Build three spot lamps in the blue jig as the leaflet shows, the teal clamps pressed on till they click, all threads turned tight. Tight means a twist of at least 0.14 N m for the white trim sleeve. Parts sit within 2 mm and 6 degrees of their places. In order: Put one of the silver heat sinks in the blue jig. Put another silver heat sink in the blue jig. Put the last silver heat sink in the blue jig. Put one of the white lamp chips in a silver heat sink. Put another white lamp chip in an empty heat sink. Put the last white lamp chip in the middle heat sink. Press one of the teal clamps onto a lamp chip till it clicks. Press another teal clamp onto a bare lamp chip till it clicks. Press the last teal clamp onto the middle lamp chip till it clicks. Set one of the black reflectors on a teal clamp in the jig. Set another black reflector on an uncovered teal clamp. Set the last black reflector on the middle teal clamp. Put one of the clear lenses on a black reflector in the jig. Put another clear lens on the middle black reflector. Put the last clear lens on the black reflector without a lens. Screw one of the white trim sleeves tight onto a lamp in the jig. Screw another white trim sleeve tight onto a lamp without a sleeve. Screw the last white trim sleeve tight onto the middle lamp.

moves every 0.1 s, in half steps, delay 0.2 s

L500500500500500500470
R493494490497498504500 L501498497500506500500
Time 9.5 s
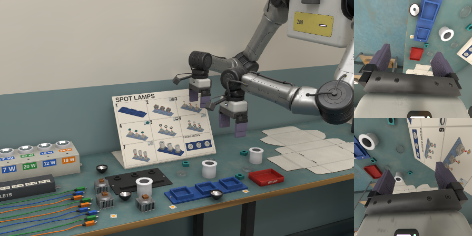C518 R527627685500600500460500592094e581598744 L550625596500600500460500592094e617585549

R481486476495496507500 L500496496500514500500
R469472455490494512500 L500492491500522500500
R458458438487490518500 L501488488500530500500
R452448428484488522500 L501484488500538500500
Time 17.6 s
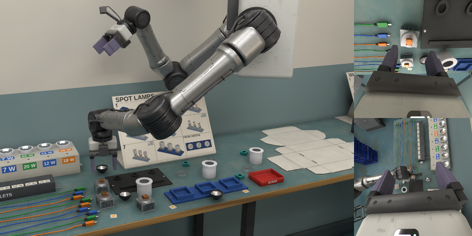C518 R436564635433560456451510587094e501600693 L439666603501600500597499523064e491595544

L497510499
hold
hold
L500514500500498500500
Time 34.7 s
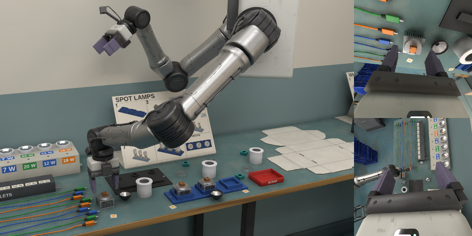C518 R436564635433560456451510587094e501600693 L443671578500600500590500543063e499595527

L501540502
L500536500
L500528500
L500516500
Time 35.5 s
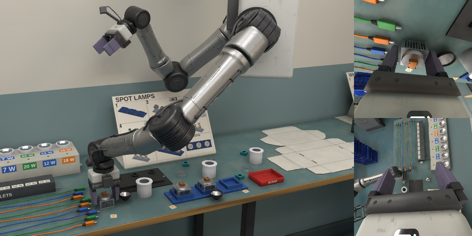C518 R436564635433560456451510587094e501600693 L444681578500600500590500545063e500599532

hold
hold
hold
hold
hold
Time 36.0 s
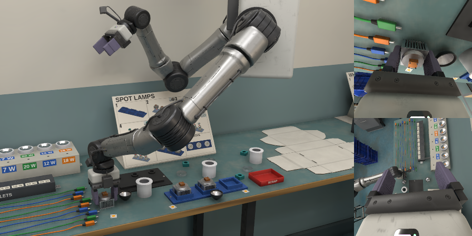C518 R436564635433560456451510587094e501600693 L443682578500600500589500545050e500599532

L500500500500500500494
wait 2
L500476500
L505450502
L521424505
L542418512
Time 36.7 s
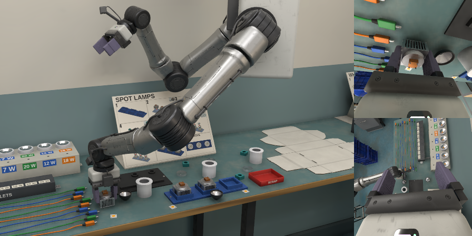C518 R436564635433560456451510587094e501600693 L444677578500600500590500545049e500598529

L572434522
L596464530e526494462
L612486535500502500500e530506471
L613496537e530514480
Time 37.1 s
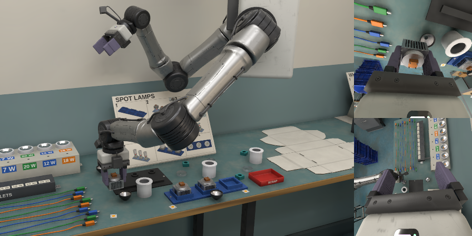C518 R436564634433560456451510587094e501600693 L454664582500600500589500545049e502595522

L612500535
L609502535
L611502534
L610500536
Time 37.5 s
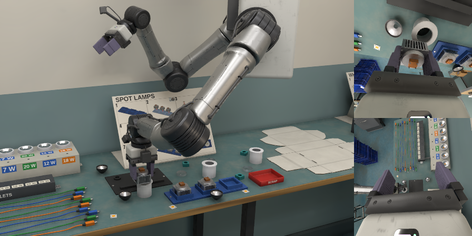C518 R436564635433560456451510587094e501600693 L480664590499600500590501544049e511598517

L610500536500502500500
L610500536
L610500536499502498500
L610500536
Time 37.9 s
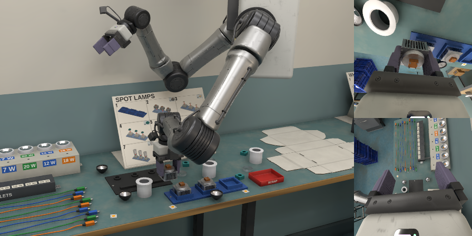C518 R436564635433560456451510587094e501600693 L499664596499600500590501543049e516603518

L609500535502502499500e534534523
L611500534
L611500534500502500500
L613500537
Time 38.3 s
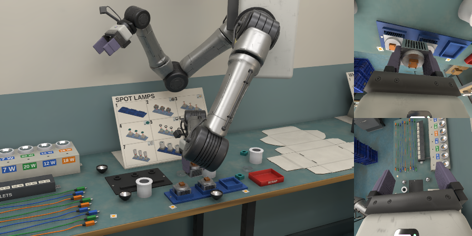C518 R436564635433560456451510587094e501600693 L524664605499600500591500542049e525612523

L610504536
L604514533
L580536525e540526531
L554554518
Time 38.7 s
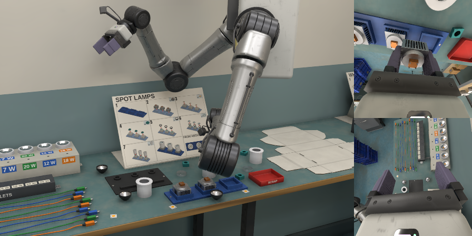C518 R436564635433560456451510587094e501600693 L544664611500600500591500542049e533619529

L524548508
L510532502
hold
L500504500
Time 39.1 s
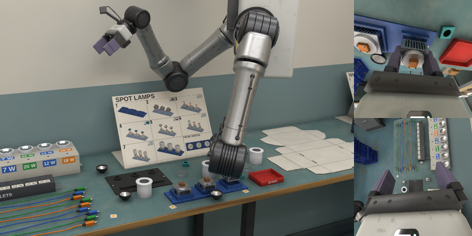C518 R436564635433560456451510587094e501600693 L554674615500600500591500542049e540623534

hold
hold
L500502500500502500500
L500504500
L498512501
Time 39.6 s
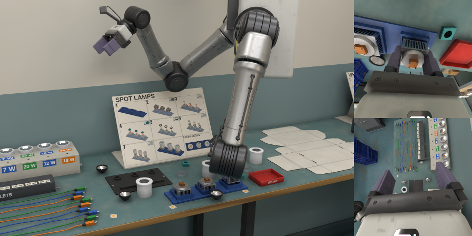C518 R436564635433560456451510587094e501600693 L554675615500600500591500541049e540623534

L500518500
L500522500
L500520500
L498512501
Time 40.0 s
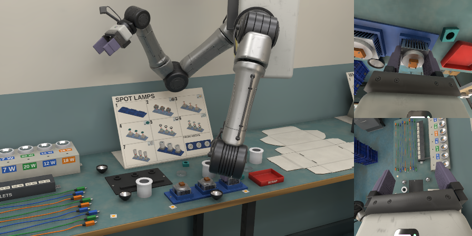C518 R436564634433560456451510587094e501600693 L554678614500600500591500541049e540623534

hold
hold
L500500500
hold
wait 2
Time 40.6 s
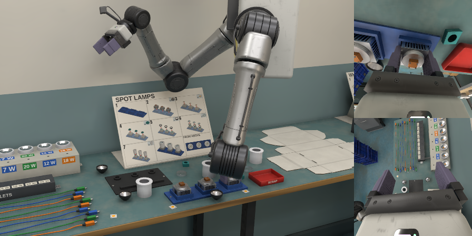C518 R436564635433560456451510587094e501600693 L554680614500600500591500541049e541623535

hold
hold
hold
hold
L500500500500500500514
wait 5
L500496500
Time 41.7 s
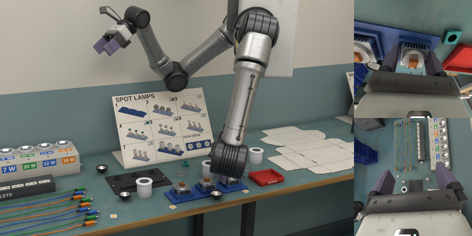C518 R436564635433560456451510587094e501600693 L554680614500600500591500541063e541623535

L502480499
L506462495500498500500
L521446480500494500500
L540446464500490500471
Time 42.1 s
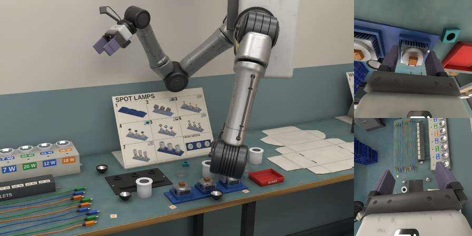C518 R436564635433560456451510587094e501600693 L555676614500600500591500541063e541623534

L559470448500486500500
L563502443500482500500
L551532454
L531546473500494500500e517492480
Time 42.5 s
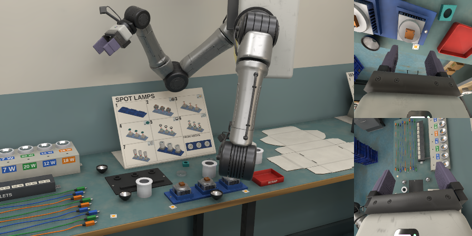C518 R436564635433560456451510587094e501600693 L563669607500600500588500548062e546621528

L512540489
L503524496
hold
L500502500
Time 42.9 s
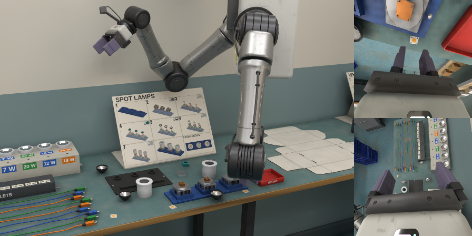C518 R436564635433560456451510587094e501600693 L569677602500600500585500552034e551619523

hold
hold
L500520500
L499538503
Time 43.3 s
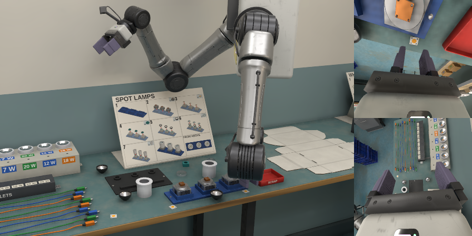C518 R436564635433560456451510587094e501600693 L569677602500600500585500552034e551619523

L499544503500498500500
L499536503
L500522500
hold
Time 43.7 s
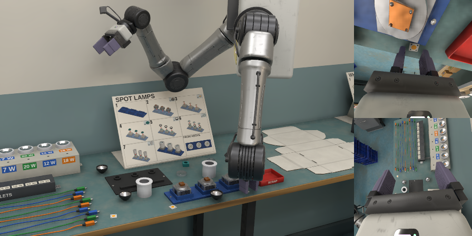C518 R436564635433560456451510587094e501600693 L569685602500600500585500553034e552620524

hold
L500500500500500500482
hold
hold
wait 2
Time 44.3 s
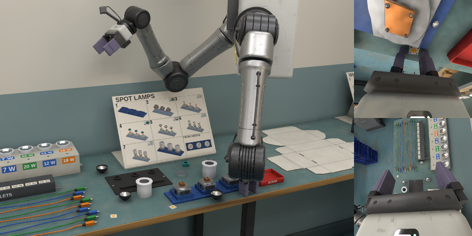C518 R436564635433560456451510587094e501600693 L569686602500600500585500553033e552620524

hold
hold
L500500500500500500495
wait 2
L500482500
L500458500
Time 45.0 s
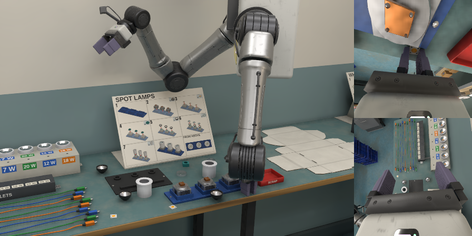C518 R436564635433560456451510587094e501600693 L569686602500600500585500553019e552620524

L496434502e490494494
L488422508500502500500
L464432527500510500500
L445454541500516500500
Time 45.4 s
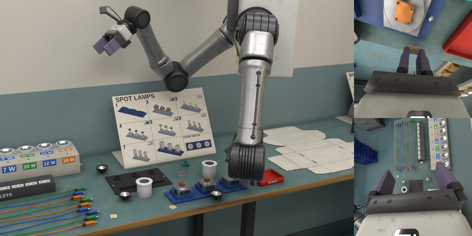C518 R436564634433560456451510587094e501600693 L568676602500600500585500553019e551620523

L438482547500518500500
L450498539500516500500
L472508521
L488510508
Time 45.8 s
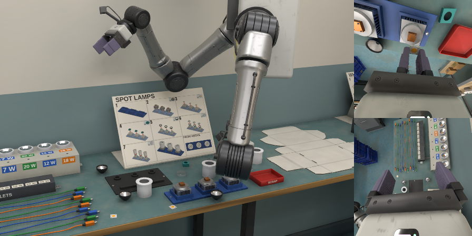C518 R436564635433560456451510587094e501600693 L557668611500600500591500542019e542622530

hold
hold
L500500500
hold
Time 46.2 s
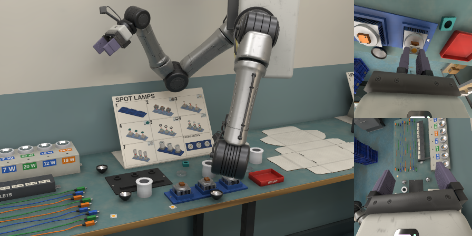C518 R436564635433560456451510587094e501600693 L555670612500600500591500541019e541622531

L500502500
L500504500
L500506500
L500508500
L500508500
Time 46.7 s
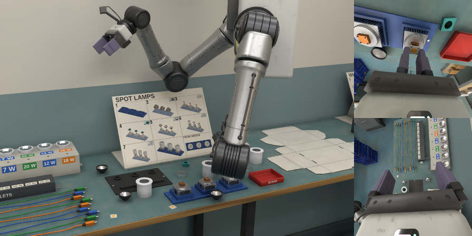C518 R436564635433560456451510587094e501600693 L555670612500600500591500541019e541622531

L500510500
L500510500
hold
hold
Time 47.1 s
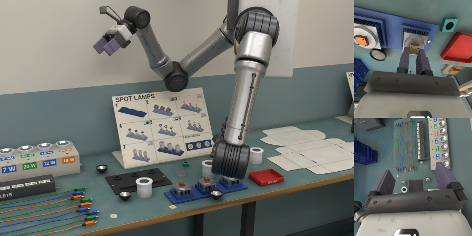C518 R436564635433560456451510587094e501600693 L555672611500600500591500541019e542622531

L500502500500500500514
hold
hold
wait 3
L500498500
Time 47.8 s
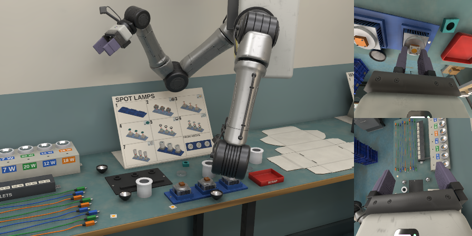C518 R436564635433560456451510587094e501600693 L555673611500600500591500541033e542622531

L491482496
L478468484500498500500e479488486
L450472463500494500500
L427488443500492500500
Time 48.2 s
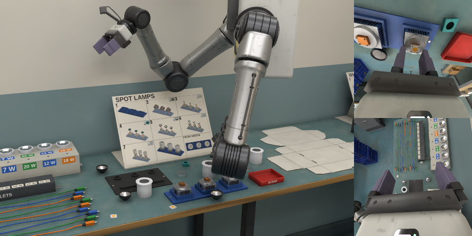C518 R436564635433560456451510587094e501600693 L554669610500600500591500542033e540621530

L412498432499490498500
L409502430499490498500
L408500432500488500500
L407500430499488503500
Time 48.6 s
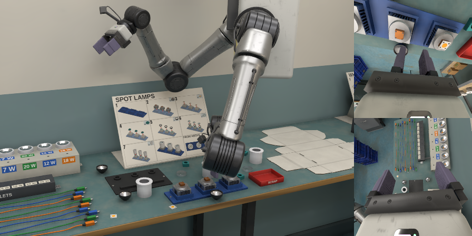C518 R436564634433560456451510587094e501600693 L540668599501600500588499547033e535614520

L407500430498490501500
L408502432500490500500
L408506432500488500500
L413514434500488500500e483454466
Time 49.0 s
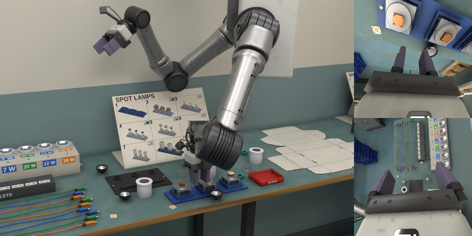C518 R436564635433560456451510587094e501600693 L521668585500600499585500553033e530603508

L434536448500492500500e486474485
L456554466
L481552485500498500500
L494532496
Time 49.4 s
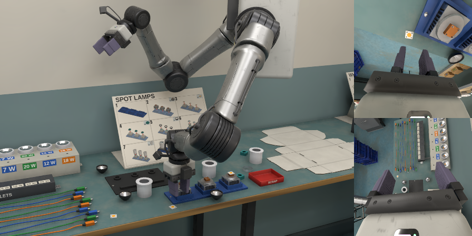C518 R436564634433560456451510587094e501600693 L505673573501600500581500559033e527594501

L500514500
L500504500
hold
hold
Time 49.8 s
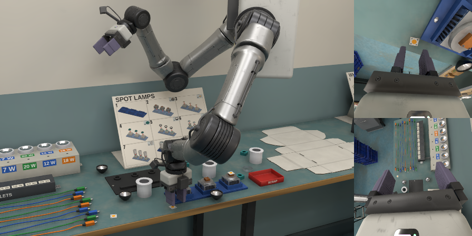C518 R436564635433560456451510587094e501600693 L504679572500600500580500560033e527596503

L498516501
L496532502500502500500
L499538503
L499530503
L500516500
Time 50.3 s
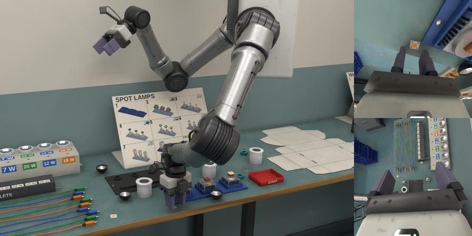C518 R436564635433560456451510587094e501600693 L503683572500600500581500559033e527597504

hold
hold
L500502500500500500483
hold
hold
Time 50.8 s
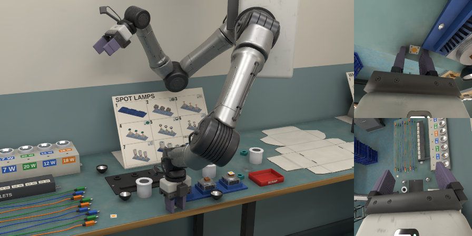C518 R436564634433560456451510587094e501600693 L503686572500600500581500559033e527599506

hold
hold
hold
hold
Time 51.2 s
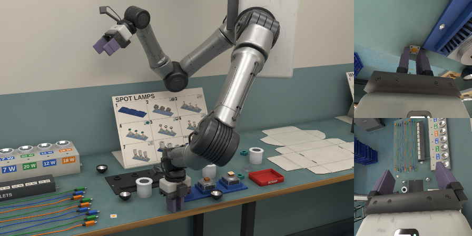C518 R436564635433560456451510587094e501600693 L503686572500600500581500559019e527599506

L503502501500500500496
hold
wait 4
L500480500
L501456502
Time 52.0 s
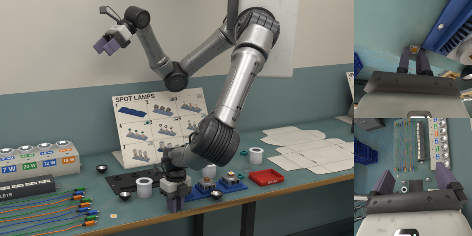C518 R436564635433560456451510587094e501600693 L503686572500600500581500559019e527599506

L503428510
L507418523500502500500
L519432551500514500500
L529460571500526500500
